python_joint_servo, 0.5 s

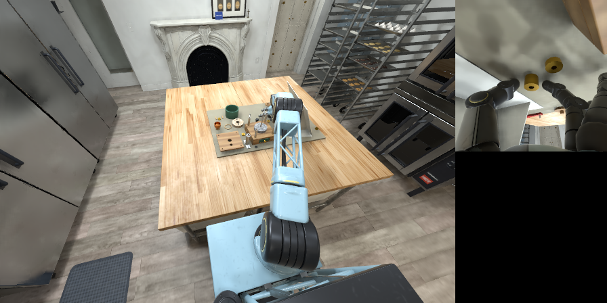R joints 23 74 -3 46 -10 35 -63, 980 -457 941, 32 -30 -90, 69 72 0, 45, tips 0 -35 176, 30 125 157, 0 33 178, -30 125 157. Torso joints 647. Base. Camera 15 186 1794, 62 -14 -77, -22 -98 0
arm.servo_j([0.402, 1.288, -0.054, 0.811, -0.171, 0.619, -1.094])
arm.gripper.move(0.045)
arm.move_thumb(0.000, -0.035, 0.176)
arm.move_index(0.030, 0.125, 0.157)
arm.move_middle(0.000, 0.033, 0.178)
arm.move_ring(-0.030, 0.125, 0.157)
torso.move(0.647)
base.move(0.000, 0.000, 0.000)

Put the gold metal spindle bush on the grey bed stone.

arm.gripper.move(0.027)
arm.move_thumb(0.000, -0.026, 0.175)
arm.move_index(0.030, 0.123, 0.159)
arm.move_middle(0.000, 0.021, 0.177)
arm.move_ring(-0.030, 0.122, 0.159)
